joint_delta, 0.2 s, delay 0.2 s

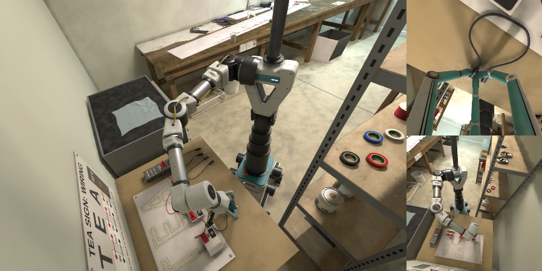R joints 90 15 -104 58 -62 84 -23, 554 48 22, -37 21 -91, -48 -88 0, 7, tips 0 -13 199, 4 7 197, -5 7 197. Torso joints 314. Base. Camera 860 178 835, -56 -42 -72, -50 86 -11

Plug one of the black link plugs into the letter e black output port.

R659516410778274378792493t500516494i488489494m511490494 B500500500
